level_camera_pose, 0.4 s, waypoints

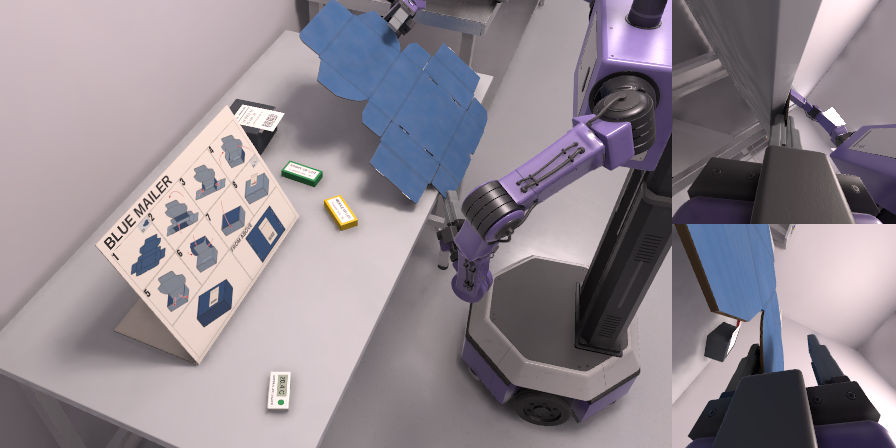R 117 863 1503, -40 0 -92, 55 -80 -24, 65. L 264 1081 1141, -20 -48 86, 62 -74 -27, 2. Base. Camera 1060, 0 72 70, 100 0 0
R529716626460500408555420476065 L566770535480452586562426473002 B500500500

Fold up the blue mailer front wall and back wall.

R529716626460500408555420476029 L566770535480452586562427473000
